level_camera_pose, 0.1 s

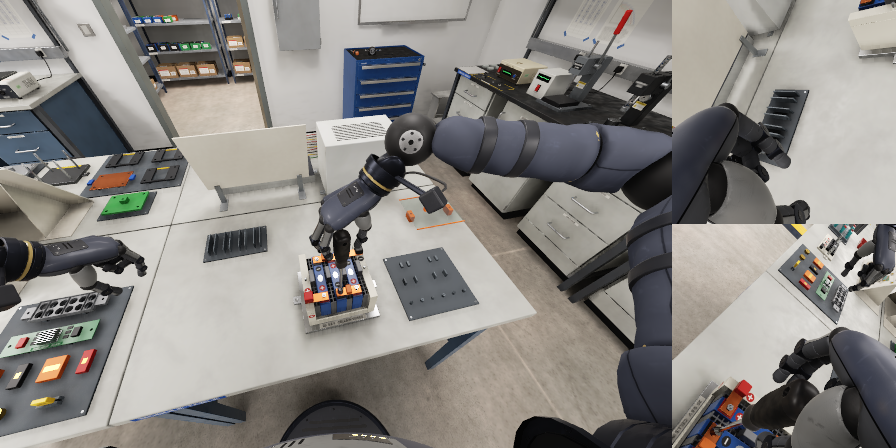R 13 369 276, 0 100 0, -95 0 -32, 45, tips 15 17 124, 24 76 125, 6 76 125, -10 40 66, -21 39 59. L -418 431 239, 0 100 0, -53 0 -85, 19, tips 15 -23 125, 16 -70 125, 6 -43 74, -10 -40 66, -21 -39 59. Base. Camera 674, 0 74 67, 100 0 0
R503592319500600500405500468045t500500500i500500500m500500500r500500500l500500500 L395608310500600500447500415019t500500500i500500500m500500500r500500500l500500500 B500500500

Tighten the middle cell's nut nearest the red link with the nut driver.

R503593319500600500405500468044m500499500 Lm500499500
